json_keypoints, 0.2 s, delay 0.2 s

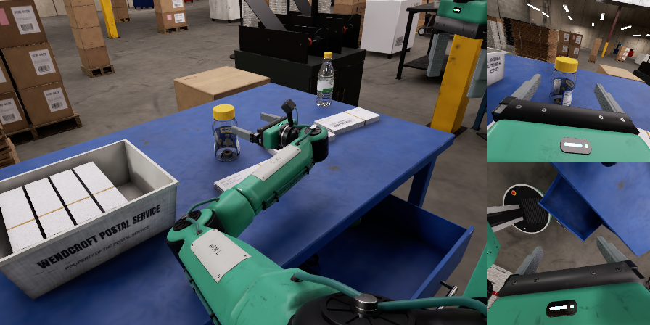R 529 15 1219, 0 0 -100, 99 11 -1, 110. L 798 385 1021, 62 79 0, 79 -62 0, 110. Camera -37 312 1392, 85 10 -51, 9 -99 -5
{"right": {"points": [529.3, 15.1, 1339.3, 464.2, 7.2, 1219.6, 593.3, 22.1, 1219.0]}, "left": {"points": [723.4, 291.1, 1021.1, 848.7, 345.2, 1020.8, 746.5, 425.6, 1021.2]}}

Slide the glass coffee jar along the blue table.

{"right": {"points": [550.5, 24.9, 1318.3, 485.7, 18.1, 1198.4, 614.8, 33.0, 1198.2]}, "left": {"points": [722.9, 292.0, 1021.5, 848.3, 345.9, 1021.0, 746.3, 426.5, 1021.2]}}
